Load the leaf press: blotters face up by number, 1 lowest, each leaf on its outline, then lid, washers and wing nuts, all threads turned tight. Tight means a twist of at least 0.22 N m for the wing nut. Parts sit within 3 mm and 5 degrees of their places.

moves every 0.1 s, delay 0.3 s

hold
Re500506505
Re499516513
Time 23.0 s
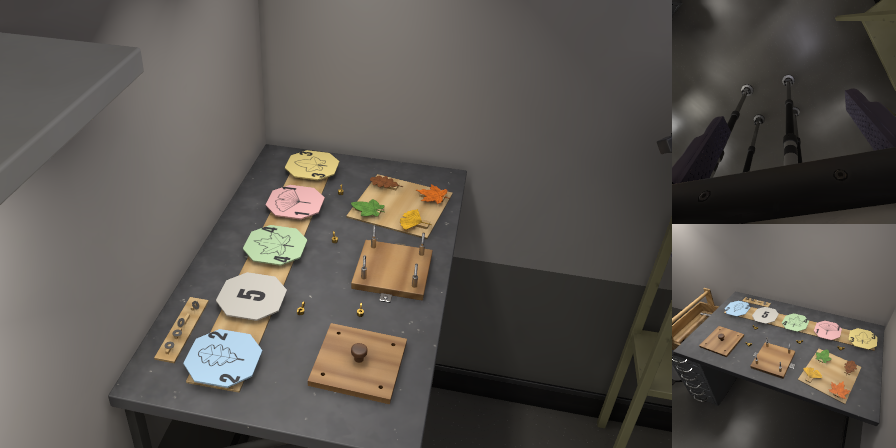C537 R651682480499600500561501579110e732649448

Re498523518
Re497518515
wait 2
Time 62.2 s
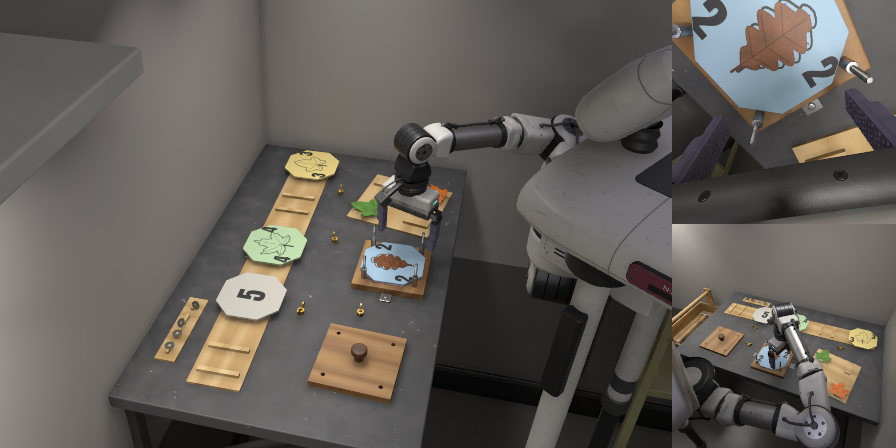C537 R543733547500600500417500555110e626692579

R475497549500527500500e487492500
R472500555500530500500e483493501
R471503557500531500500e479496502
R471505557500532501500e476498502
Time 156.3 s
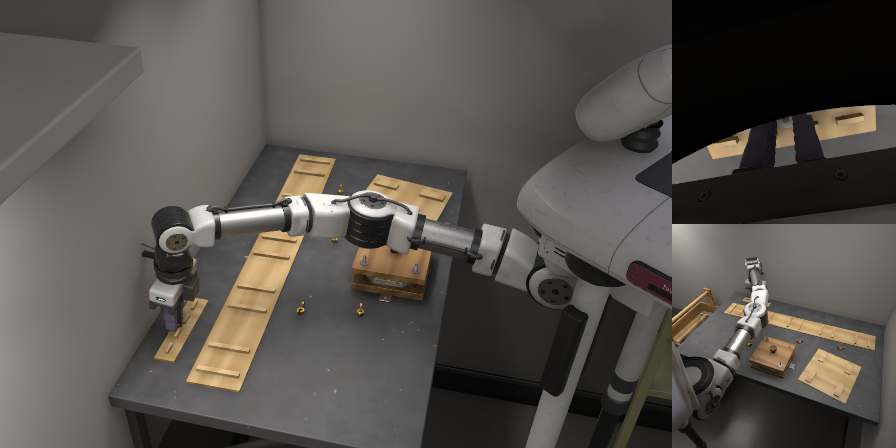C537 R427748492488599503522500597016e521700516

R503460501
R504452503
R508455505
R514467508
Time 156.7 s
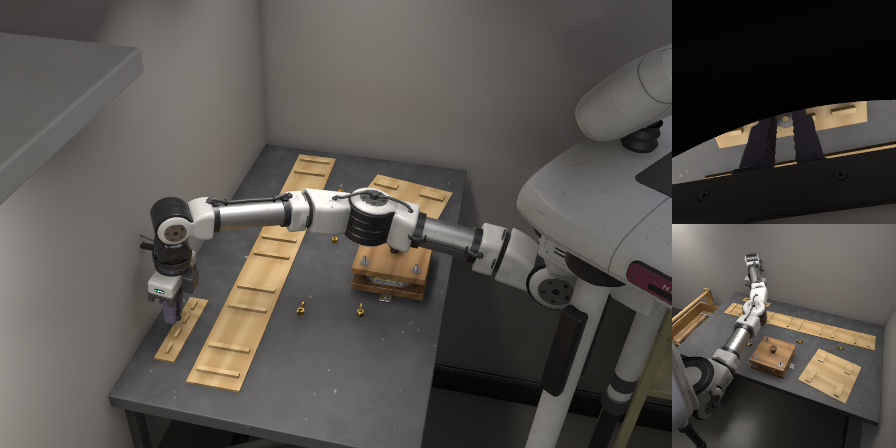C537 R428741492488599503522500598016e521698515

R523482515e514488537
R533494521e521493554
R544500528e529497564
R552501532500499499500e537499565
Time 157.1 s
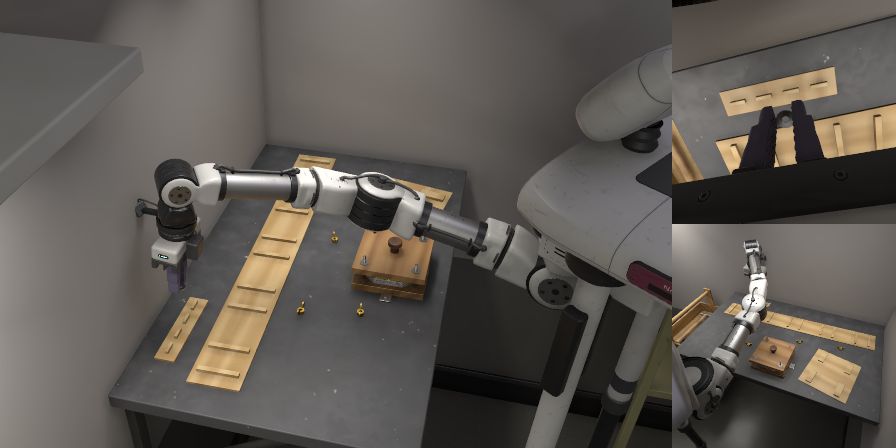C537 R432724495488599503522500597016e523689516

R555501534e541500560
R556501534500500499500e544502554
R555501534e546503548
R555501534e549503543
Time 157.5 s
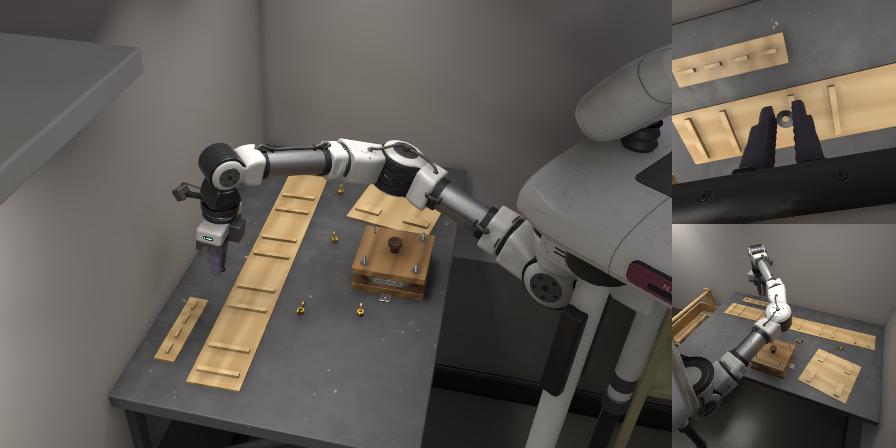C537 R452723507488599503522500598016e535687542

R555501534e550504538
R556501534e552505534
R555500534e555504530
R555500534e561494524
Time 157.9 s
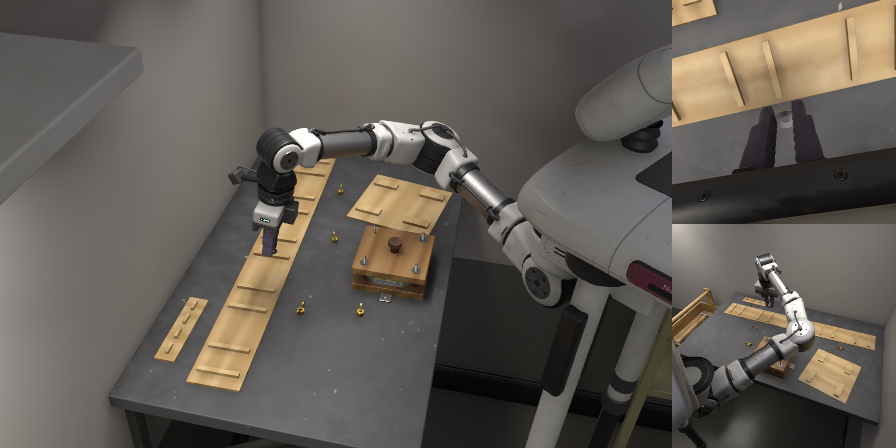C537 R475723522487599503522500598016e555688563

R555501534e566493520
R555501534e563502516
R552501532e558509512
R546501529e555501505
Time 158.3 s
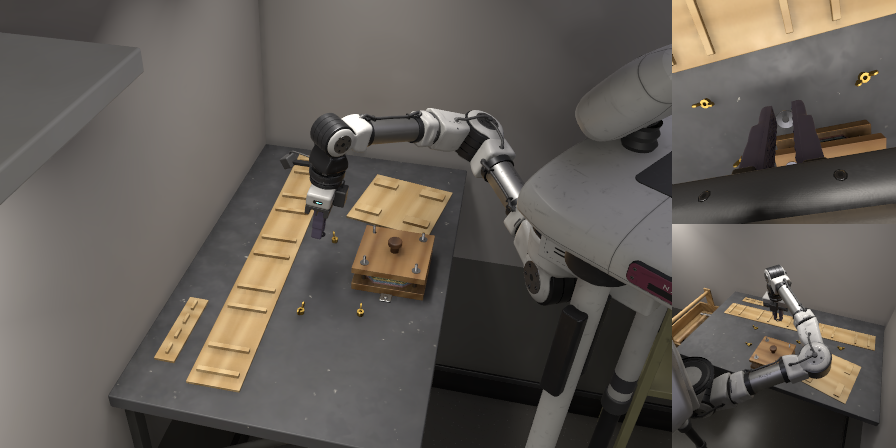C537 R496723534488599503522500598016e579688576

R535500521e546491499
R523500513e530494498
R511501507e514498499
R504501504e505501500
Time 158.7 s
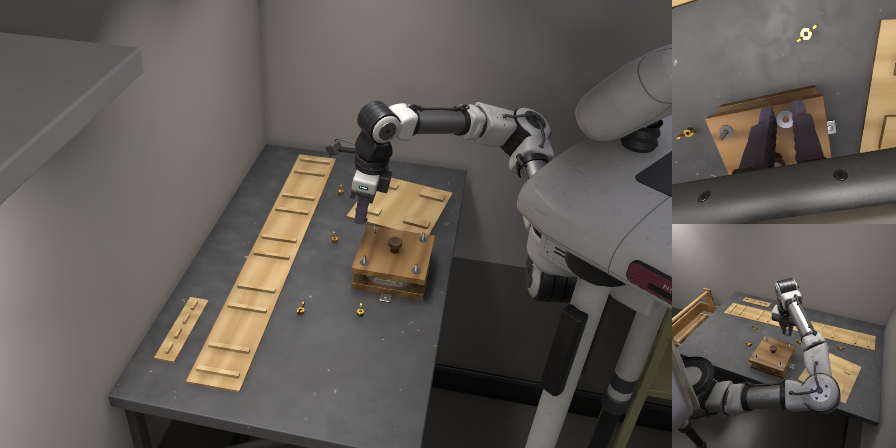C537 R520723549488599502522500598016e605689580

R501500501
R500500500501500500500
hold
R500500500
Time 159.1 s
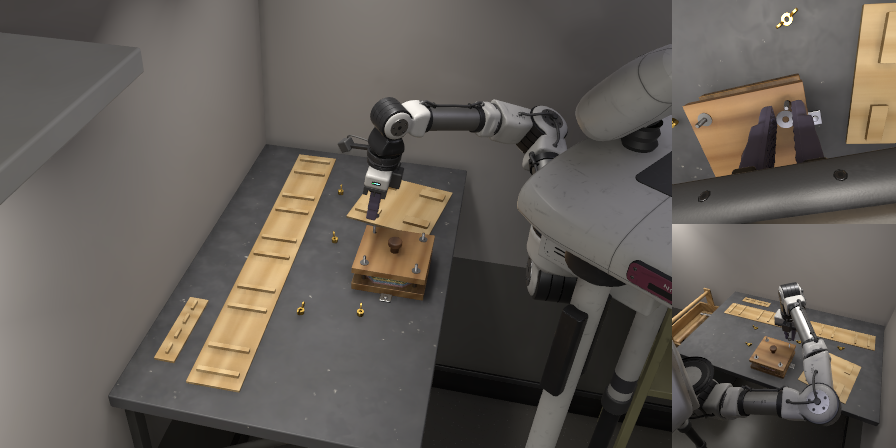C537 R524723552488599502522501598016e614687580

R500501500
R500506500
R499512501
R499513501
